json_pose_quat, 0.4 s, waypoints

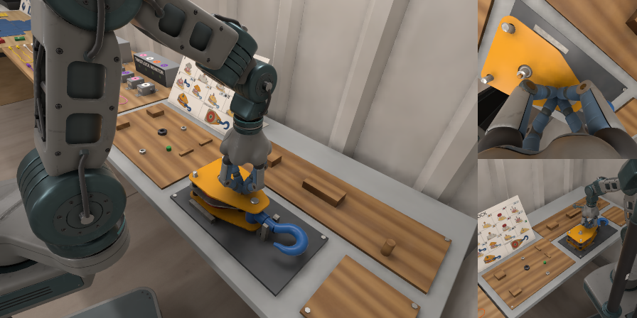R 496 -40 95, 0 0 -100, 15 -99 0, 4, tips 0 -13 154, 10 0 153, 0 11 154, -11 0 153. Base. Camera 252 -461 540, 38 70 -60, 90 -44 5
{"arm": {"position": [0.496, -0.040, 0.095], "rotation": [0.002, 0.997, 0.075, 0.001], "gripper": 0.004, "thumb": [0.000, -0.013, 0.154], "index": [0.010, 0.000, 0.153], "middle": [0.000, 0.011, 0.154], "ring": [-0.011, 0.000, 0.153]}, "base": [0.000, 0.000, 0.000]}

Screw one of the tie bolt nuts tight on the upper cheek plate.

{"arm": {"position": [0.496, -0.040, 0.098], "rotation": [0.000, 0.997, 0.071, -0.001], "gripper": 0.014, "thumb": [0.000, -0.022, 0.156], "index": [0.020, 0.000, 0.155], "middle": [0.000, 0.020, 0.155], "ring": [-0.020, 0.000, 0.155]}, "base": [0.001, 0.000, -0.001]}
